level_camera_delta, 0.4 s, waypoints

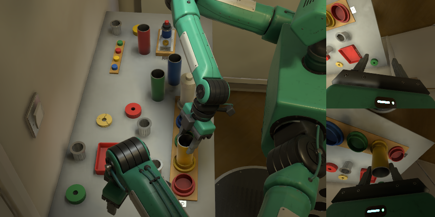R 75 960 681, -31 94 -15, 44 0 -90, 51. L -100 874 453, -15 99 8, -48 0 -88, 71. Camera 1085, 1 76 65, 100 -1 0

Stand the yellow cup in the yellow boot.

R500502500500500500512 L500500500
